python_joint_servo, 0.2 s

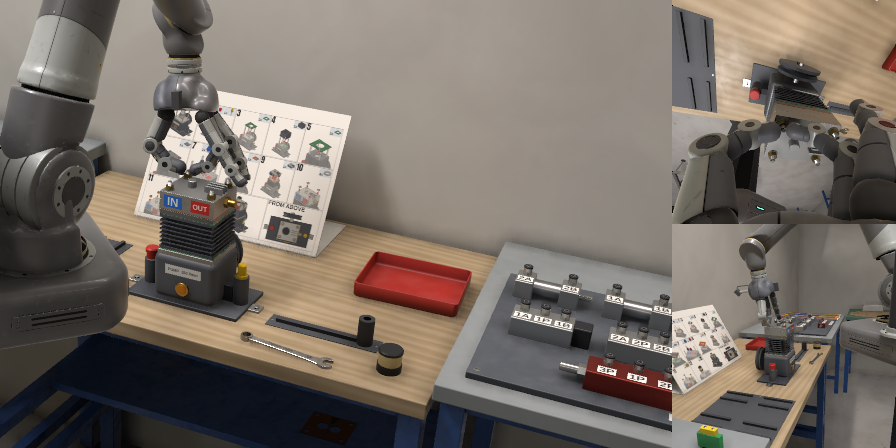R joints -33 19 18 111 -33 70 75, 389 315 1000, 0 -17 -98, 81 -58 10, 5, tips 0 -16 158, 30 95 176, 0 13 161, -30 101 174. Torso joints 748. Base. Camera -184 -1186 1596, 47 79 -39, 88 -47 9
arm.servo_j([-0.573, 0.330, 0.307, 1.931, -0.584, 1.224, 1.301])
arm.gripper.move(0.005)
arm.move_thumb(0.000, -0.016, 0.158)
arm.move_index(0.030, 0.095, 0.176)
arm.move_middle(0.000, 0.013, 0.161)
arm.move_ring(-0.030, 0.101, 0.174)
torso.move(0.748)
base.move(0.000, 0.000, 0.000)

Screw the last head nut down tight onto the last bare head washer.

arm.servo_j([-0.556, 0.331, 0.326, 1.934, -0.589, 1.221, 1.187])
arm.gripper.move(0.003)
arm.move_middle(0.000, 0.012, 0.161)
arm.move_ring(-0.030, 0.103, 0.174)
